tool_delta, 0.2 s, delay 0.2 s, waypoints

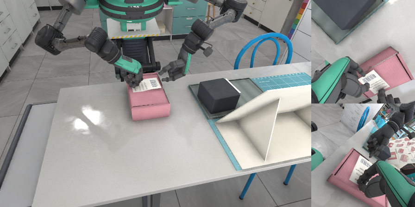R -83 455 645, 2 100 -1, 98 -1 20, 0, tips 15 40 123, 23 48 125, 6 49 124, -10 42 60, -22 40 54. L 38 432 669, -90 40 -19, -37 -91 -18, 9, tips 15 -30 124, 15 -65 126, 7 -43 74, -10 -40 66, -21 -39 59. Base. Camera 1284, 1 65 76, 100 -2 0

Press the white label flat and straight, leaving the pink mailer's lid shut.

R500498507502501503500t500504499i500500500m500498499r499500498l500501499 L503484469500500501501t500499500i499501500m500501500r500500499l499500500 B500500500
